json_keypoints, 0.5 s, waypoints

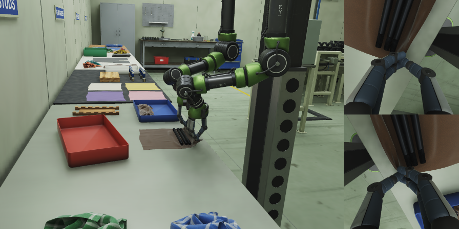R 289 -92 860, 1 4 -100, 96 -26 0, 0, tips 0 -4 144, 12 -1 146, -12 -1 146. L 290 99 860, 1 -5 -100, -97 -25 0, 0, tips 0 3 144, 12 0 146, -12 0 146. Base. Camera 668 1257 1316, -22 -93 -29, -98 21 4
{"right": {"points": [287.4, -96.9, 979.8, 279.1, -88.9, 859.9, 298.4, -94.2, 859.9], "thumb": [0.0, -3.5, 144.0], "index": [11.5, -0.6, 146.0], "middle": [-11.5, -0.8, 146.0]}, "left": {"points": [288.9, 104.3, 979.8, 280.7, 96.3, 859.9, 300.0, 101.3, 859.9], "thumb": [0.0, 2.8, 144.0], "index": [11.5, 0.2, 146.2], "middle": [-11.5, 0.2, 146.0]}, "base": [0.0, 0.0, 0.000]}

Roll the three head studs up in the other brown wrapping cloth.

{"right": {"points": [299.1, -103.0, 984.6, 292.0, -90.4, 865.0, 311.6, -95.8, 865.0], "thumb": [0.0, 16.1, 132.4], "index": [11.5, -17.1, 136.5], "middle": [-11.5, -17.0, 137.0]}, "left": {"points": [300.0, 109.0, 985.6, 292.9, 97.8, 865.9, 312.3, 102.8, 866.0], "thumb": [0.0, -16.7, 132.6], "index": [11.5, 17.3, 136.4], "middle": [-11.5, 16.5, 136.5]}, "base": [0.1, 0.0, 0.000]}
